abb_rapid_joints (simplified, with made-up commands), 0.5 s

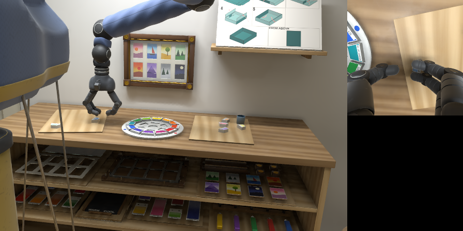R joints 82 31 -108 108 -70 -14 77, 650 -95 843, 1 1 -100, 1 100 1, 26, tips 0 -25 159, 15 24 160, -15 24 160. Torso joints 824. Base. Camera -689 -570 1263, 95 12 -29, 13 -99 3
MoveAbsJ [81.9,30.6,-108.2,108.1,-70.2,-14.0,76.5], v10, fine, tool0;
g_MoveTo 26.1;
Set_thumb [0.0,-25.1,158.6];
Set_index [15.2,23.5,160.1];
Set_middle [-15.2,23.6,160.0];
Set_torso [824.2];
Set_base [0.0,0.0,0.0];

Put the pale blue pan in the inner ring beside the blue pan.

MoveAbsJ [81.0,27.0,-107.5,105.4,-70.8,-13.9,77.8], v80, fine, tool0;
g_MoveTo 26.3;
Set_thumb [0.0,-25.5,158.7];
Set_index [15.2,23.9,160.4];
Set_middle [-15.2,23.9,160.4];
Set_base [-0.1,0.0,0.0];
